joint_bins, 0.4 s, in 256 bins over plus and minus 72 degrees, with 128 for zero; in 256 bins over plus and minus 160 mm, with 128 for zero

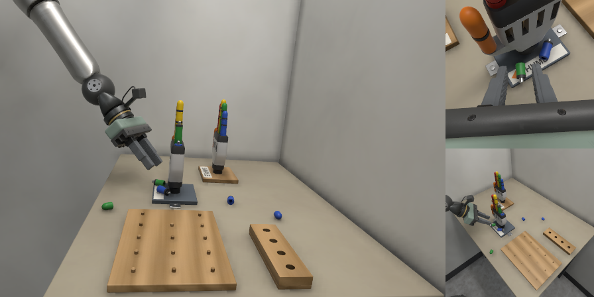R joints -72 49 -54 124 -144 3 27, 548 124 68, 64 -31 -71, -43 -90 0, 30. Torso joints 498. Base. Camera 577 -678 281, 17 96 -20, 98 -15 10

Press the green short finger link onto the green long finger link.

130 129 130 127 128 130 128 70 128 128 128 128
